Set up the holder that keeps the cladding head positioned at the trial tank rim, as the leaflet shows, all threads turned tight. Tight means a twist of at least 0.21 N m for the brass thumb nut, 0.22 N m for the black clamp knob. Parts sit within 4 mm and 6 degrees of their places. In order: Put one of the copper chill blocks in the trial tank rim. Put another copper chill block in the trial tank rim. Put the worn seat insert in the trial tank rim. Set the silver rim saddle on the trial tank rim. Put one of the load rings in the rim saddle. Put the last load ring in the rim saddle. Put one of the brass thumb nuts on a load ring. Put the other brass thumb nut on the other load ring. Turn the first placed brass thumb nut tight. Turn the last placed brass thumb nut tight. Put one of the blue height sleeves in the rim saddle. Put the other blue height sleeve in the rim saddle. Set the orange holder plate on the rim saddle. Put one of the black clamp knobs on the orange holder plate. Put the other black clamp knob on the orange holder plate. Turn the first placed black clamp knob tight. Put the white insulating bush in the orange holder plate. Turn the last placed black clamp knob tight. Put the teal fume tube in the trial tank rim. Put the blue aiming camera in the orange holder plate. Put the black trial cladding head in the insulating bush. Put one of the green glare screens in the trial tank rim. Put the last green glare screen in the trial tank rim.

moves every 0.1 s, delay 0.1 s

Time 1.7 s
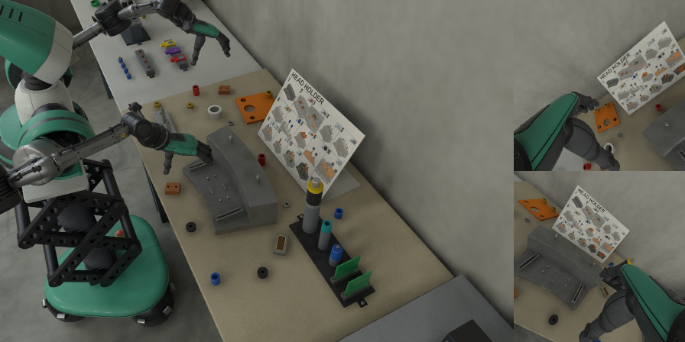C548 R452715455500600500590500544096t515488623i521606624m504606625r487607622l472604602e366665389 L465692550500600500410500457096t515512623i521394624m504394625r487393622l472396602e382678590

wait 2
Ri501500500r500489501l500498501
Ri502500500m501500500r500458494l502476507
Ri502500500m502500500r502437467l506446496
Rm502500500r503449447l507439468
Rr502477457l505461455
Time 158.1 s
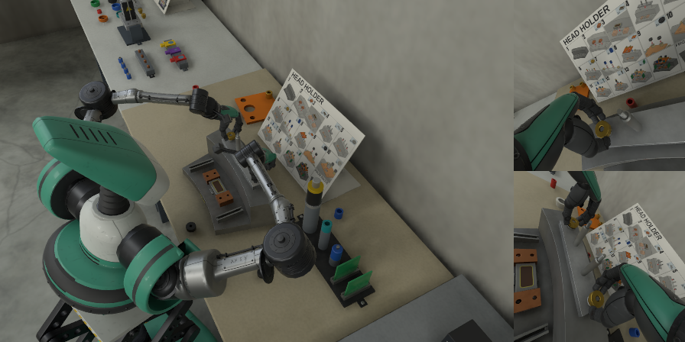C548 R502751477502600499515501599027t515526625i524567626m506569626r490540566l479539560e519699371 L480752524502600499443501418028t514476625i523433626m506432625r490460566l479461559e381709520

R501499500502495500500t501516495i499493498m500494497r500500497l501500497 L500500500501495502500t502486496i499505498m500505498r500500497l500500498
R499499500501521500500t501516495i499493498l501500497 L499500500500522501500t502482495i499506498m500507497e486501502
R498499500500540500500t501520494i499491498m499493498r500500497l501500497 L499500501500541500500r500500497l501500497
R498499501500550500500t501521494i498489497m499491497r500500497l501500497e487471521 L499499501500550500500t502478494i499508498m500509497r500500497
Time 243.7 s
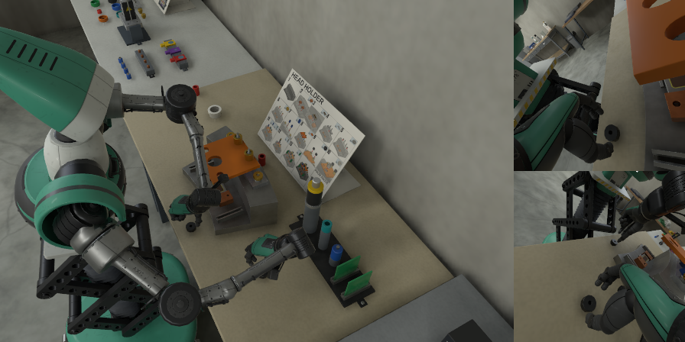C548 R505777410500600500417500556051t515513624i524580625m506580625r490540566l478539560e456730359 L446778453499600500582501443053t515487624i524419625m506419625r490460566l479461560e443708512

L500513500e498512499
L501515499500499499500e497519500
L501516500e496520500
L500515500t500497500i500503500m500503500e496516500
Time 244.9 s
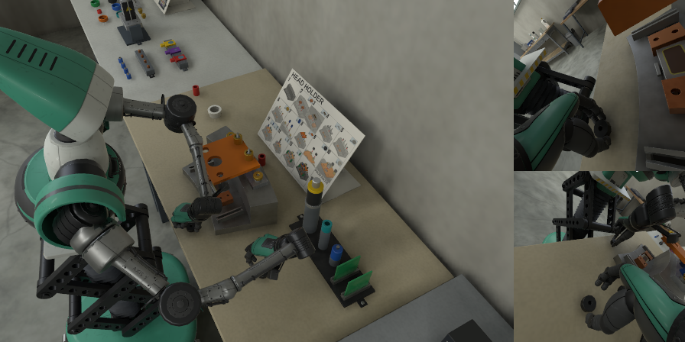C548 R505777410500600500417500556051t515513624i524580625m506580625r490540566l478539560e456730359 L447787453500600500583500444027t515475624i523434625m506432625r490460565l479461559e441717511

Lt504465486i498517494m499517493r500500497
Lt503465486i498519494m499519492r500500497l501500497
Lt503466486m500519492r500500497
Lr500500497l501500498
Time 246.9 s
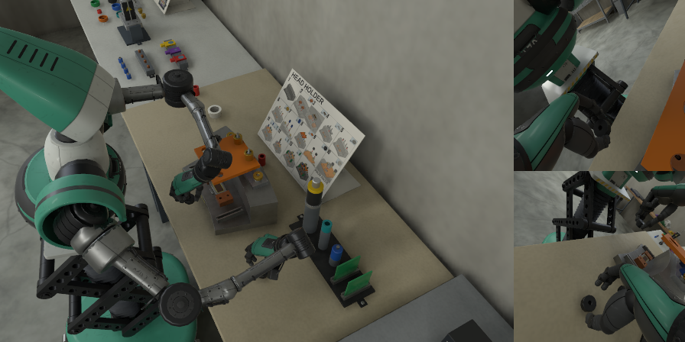C548 R505777410500600500417500556051t515513624i524580625m506580625r490540566l478539560e456731359 L450752457501600500600499507025t515474624i524434625m506433625r490457556l478458551e439702529

L509470514500456500500e480489538
L510472516500456500500e477489538
L511474518499457500500e473488539
L512475520499457500500
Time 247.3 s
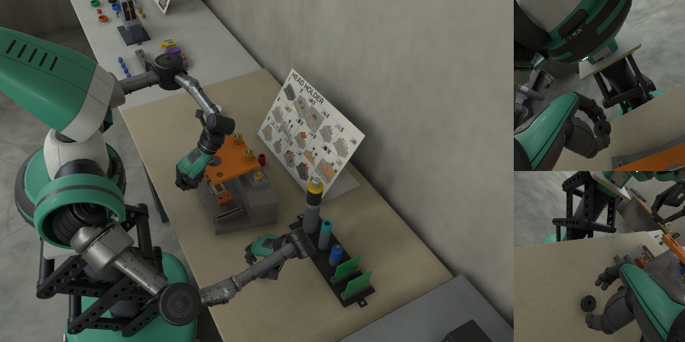C548 R505777410500600500417500556051t515513624i524580625m506580625r490540566l478539560e456730359 L454740463501600501578499563025t515474624i524434625m506433625r490457556l478458551e430697545

L514477522500457500500
L515481524500456501500
L516484525500456500500e464489530
L516487527500457500500t504473490e464488526
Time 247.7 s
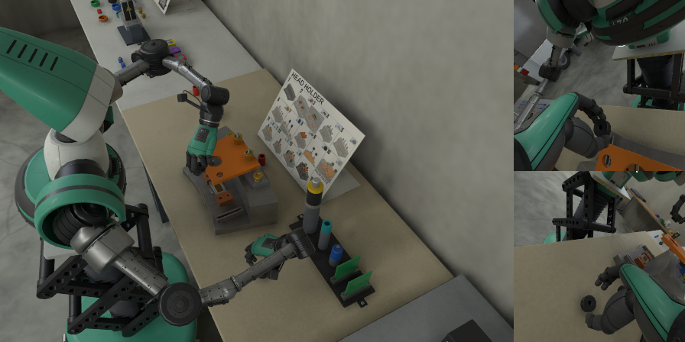C548 R505777410500600500417500556051t515513624i524580625m506580625r490540566l478539560e456730359 L460732472500600501527499596025t515474624i524434625m506433625r490457556l478458551e417693559

L517489527500457500500e465488522
L518492528500457500500e466490519
L518494528500457500500t503471490
L518495528500457500500
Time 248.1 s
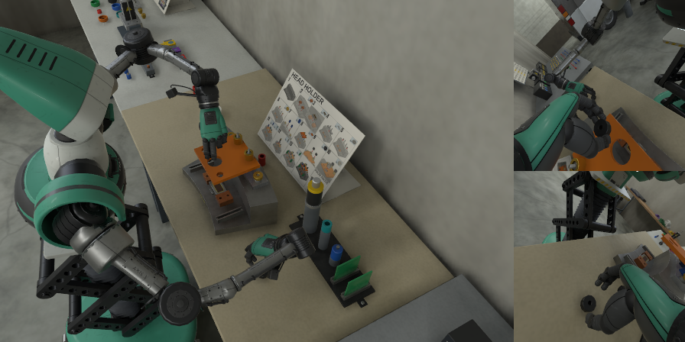C548 R505777410500600500417500556051t515513624i524580625m506580625r490540566l478539560e456730359 L468729483499600501468499595025t516474624i524434625m506433625r490457556l478458551e404689566

L518495528500456500500
L518494528500456499500
L517495528500457499500e487489504
L517495528501457500500
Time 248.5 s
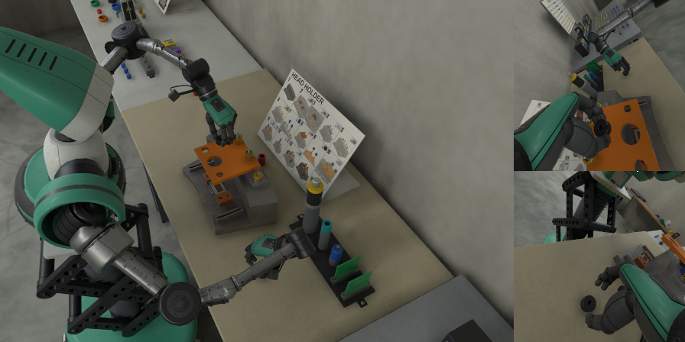C548 R505777410500600500417500556051t515513624i524580625m506580625r490540566l478539560e456730359 L475727495500600500420500560025t516474624i524434625m506433625r490457556l478458551e396686570

L518496528501457500500
L517497525501460500500
L515499523501465500500
L512501519501470500500e510491494
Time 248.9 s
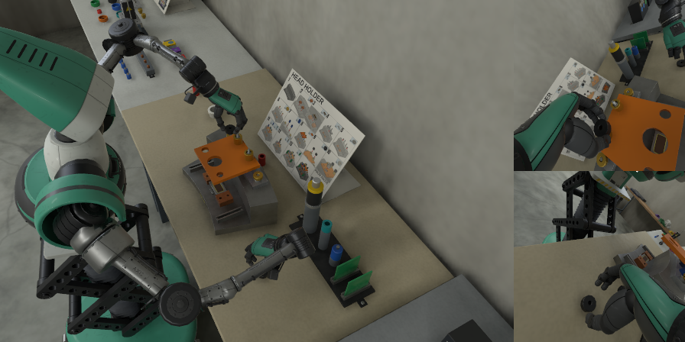C548 R505777410500600500417500556051t515513624i524580625m506580625r490540566l478539560e456730359 L482726505500600499400500509025t516474624i524434625m506433625r490457556l478458551e397683569

L510504515501476500500
L507507510501482500500
L504509506501490500500
L501508503500495500500
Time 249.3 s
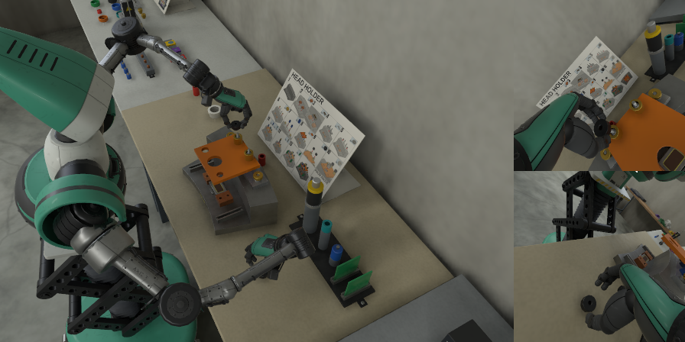C548 R505777410500600500417500556051t515513624i524580625m506580625r490540566l478539560e456730359 L486728510500600500402500482025t516474624i524434625m506433625r490457556l478458551e400682567

L500504502
hold
hold
hold
R500504500 L500503499501500500500
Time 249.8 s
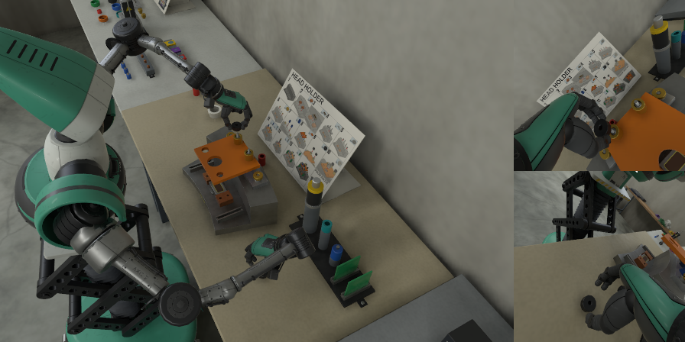C548 R505777410500600500417500556051t515513624i524580625m506580625r490540566l478539560e456730359 L486729510500600500402500481025t516474624i524434625m506433625r490457556l478458551e400682567

R500508501 L501505498
R500513501 L501506498
R501515501501500500500 L501505498
R500515500 L500505499
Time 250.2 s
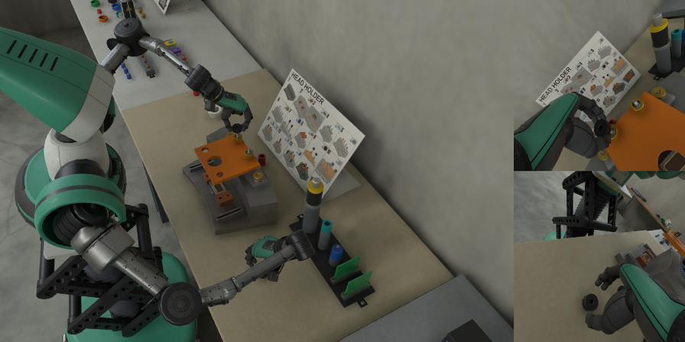C548 R505782411500600500417500556051t515513624i524580625m506580625r490540566l478539560e456732360 L486732509500600500402500481025t516474624i524434625m506433625r490457556l478458551e401683567

R500513500t500504500i500497500m500498500 L500505499
R500510500t500510500i500492500m500492500 L499505500
R500506500t500513500i500488500m500488500 L499506500
R499503500t500511500i500488500m500489500 L500507500
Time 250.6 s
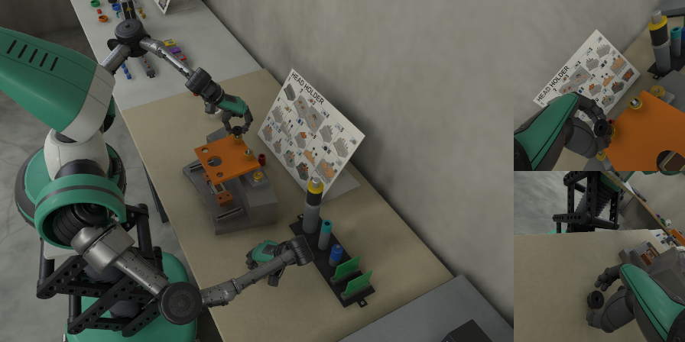C548 R505786411500600501417499556036t515522624i524572625m506573625r490540566l478539560e456733361 L486733509500600500402500481025t516474624i524434625m506433625r490457556l478458551e402683567

Rt500510500i500489500m500489500 L500509500500500500500
Rt500504499i500498499m500498499
R500500499t501519494i499493497m500493497r500500498l501501498 L499502499
Rt503532487i498488495m500488494r500500497
